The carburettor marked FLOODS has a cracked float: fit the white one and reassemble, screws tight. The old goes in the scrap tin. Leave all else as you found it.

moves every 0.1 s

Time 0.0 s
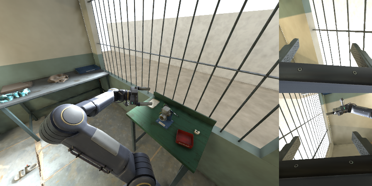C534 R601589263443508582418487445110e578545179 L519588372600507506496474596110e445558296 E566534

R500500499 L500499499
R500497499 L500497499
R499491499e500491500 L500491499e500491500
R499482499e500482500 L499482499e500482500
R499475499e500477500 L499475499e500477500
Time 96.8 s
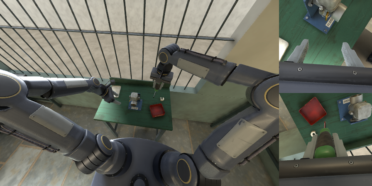C552 R529611348494599509405492531029e585543280 L462646349546587518536500407070e417542283 E509552

R557501479502539507500 L518495504498482503500
R558501479501540508500 L518495504498481502500
R559501478501540509500 L518494504498481502500
R559501478501539509500 L517493504498481502500
R558501479500538510500 L518494504499481502500
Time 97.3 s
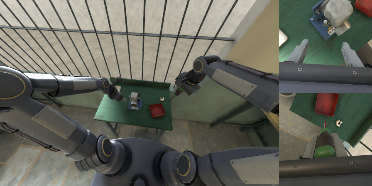C552 R561612336488598519456478587029e587537252 L471643352534590528565499424070e423539283 E509552

R557501479500538511500 L517494504499481501500
R557501479499538512500 L518494504500481501500
R557501478499538512500 L517494504500481501500
R558501478498538513500 L518494504501481500500
R558500478498538513500 L517494504501481500500
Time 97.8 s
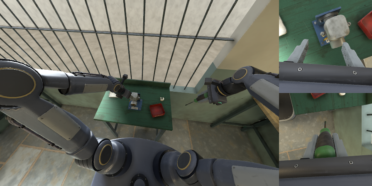C552 R590613326483595527526478594029e580534238 L480640354522590537586500449070e431537285 E509552

R558500479498537514500 L517494504501481499500
R558501479497538515500 L517495504502480499500
R557502478497537516500 L517499505503480499500
R553501480497534514500 L516504505503482499500
R534500486498522509500 L512511505502487499500
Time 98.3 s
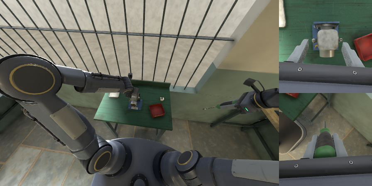C552 R620613316478591535581497558029e581535241 L489640357509589545598501480070e442536289 E509552

R512499494 L506518505501493499500
L501521504500497499500e515506518
L500520503500499500460e512506516
L499513501500500500460e508504510
L499504500500500500460
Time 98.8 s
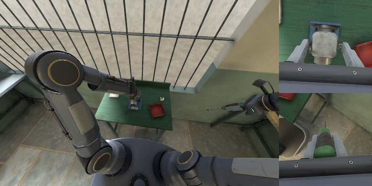C552 R623613314478591536585500552029e582535241 L491649360506589546599500486069e450538297 E509552

R499499499 L499499499
L500499499500500499460
L501499499500500499490
L501499499500500499490
L501499499501501500490
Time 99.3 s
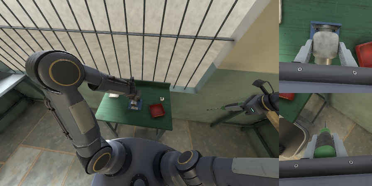C552 R623614315478591536585500552029e582535242 L491649360506589546599501487053e450538297 E509552

L501498499
L501495499500500499500
L501492499
L500493499
hold
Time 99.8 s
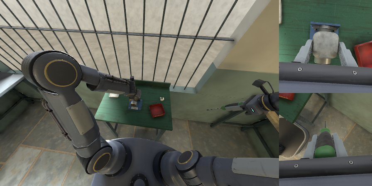C552 R623614315478591536585500552029e582535242 L491647360506588546599500486053e449537296 E509552

hold
hold
hold
hold
R498499500 L498499499
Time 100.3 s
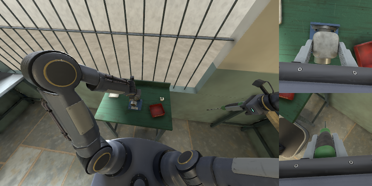C552 R623614315478591536585500552029e582535242 L491647360506588546599500487053e449537296 E509552

R497499500 L497499500
hold
hold
hold
L499489499
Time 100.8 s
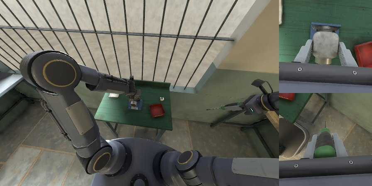C552 R622614315478591536585500552029e582535241 L490647360506588546599500487053e448537296 E509552

L499477499
L499468499
L497468500
L483481509498499500500
L466496518496498501500
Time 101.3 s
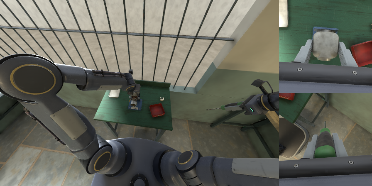C552 R622614315478591536585500552029e582535242 L488634361506589545599500487053e440536289 E509552

L455508523495498501500
L453513524495498500500
L453516524494497500500
L454517524494497501500
L455518524495498501500
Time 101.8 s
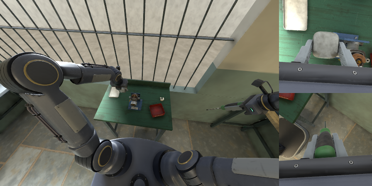C552 R622614315478591536585500552029e582535241 L465641374504593536600499492053e435540296 E509552

L456521523496498501500
L458525521496498501500
L462530520497498501500
L467536518498499500500
L471542515499499500500
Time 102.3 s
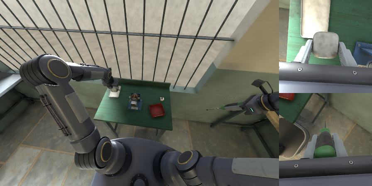C552 R622614315478591536585500552029e582535241 L445656385502596529600500494053e429549309 E509552

L475546513
L480544510
L487529506
hold
hold
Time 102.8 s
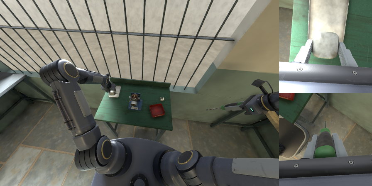C552 R623614315478591536585500552029e582535241 L436673389502596529600500495053e426560319 E509552

hold
R500499499
hold
L501499499
hold
L501499499
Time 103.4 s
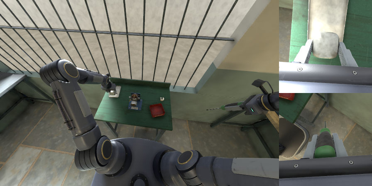C552 R623613315478591536585500552029e582535241 L436673389501596529600500495053e426560319 E509552

hold
hold
hold
L500512498499500500500
L500524497
L499525497499501500500
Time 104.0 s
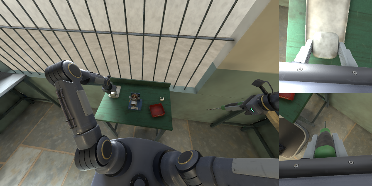C552 R623614315478591536585500552029e582535241 L437679389501596528600500495053e427562322 E509552

L499514499500501500513
L500506499
hold
hold
hold
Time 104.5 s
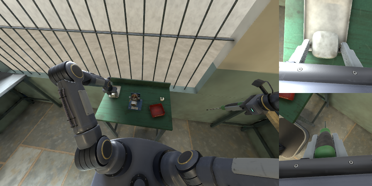C552 R623614315478591536585500552029e582535241 L437682389502596528600500494066e427565324 E509552

hold
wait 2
L500477496500501500460
L502454494500502501460
L508440491500508503460e496468467
L515439489500514504500
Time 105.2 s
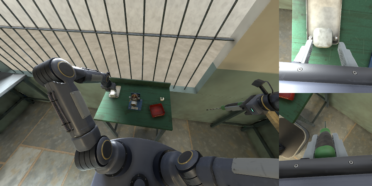C552 R623614315478591536585500552029e582535241 L439664386501596528599503487046e426556315 E509552

L520440488501519505460
L526443486501523506470
L534450481501529509500
L541459475501534510500
L547472471501537511500
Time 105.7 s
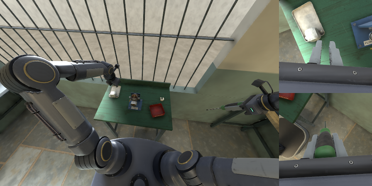C552 R623614315478591536585500552029e582535241 L453641378502596529584515448015e427544299 E509552

L552481468501539511500
L554489467501540511500
L555494465502541511500
L554497465502541511500
L552499467502538511500
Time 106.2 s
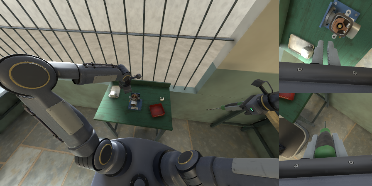C552 R623614315478591536585500552029e582535241 L483635360503595530517529406008e432540294 E509552

L543508472501532510500
L533518479501524507500
L518527488501514503500
L506530494
L499520498
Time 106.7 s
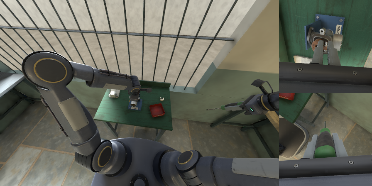C552 R623614315478591536585500552029e582535241 L495646353504595531487531406008e439542302 E509552

L499507499
hold
hold
L499506502
L499513504
L499515504
